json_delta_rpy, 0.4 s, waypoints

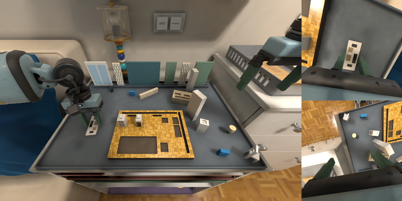R 474 -320 200, 0 0 -100, 0 100 0, 110. L 466 230 21, -18 -2 -98, -11 99 -1, 38. Base. Head 0 45. Camera 223 0 392, 71 0 -71, 0 -100 0

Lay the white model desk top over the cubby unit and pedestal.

{"right": {"position": {"x": -0.3, "y": 0.3, "z": -0.2}}, "left": {"position": {"x": 0.0, "y": -0.9, "z": 26.0}, "rotation": {"roll": 0.0, "pitch": 0.0, "yaw": 0.5}, "grip": 0.31}, "base": {"forward": -0.1, "left": -0.1, "turn_left": 0.0}}
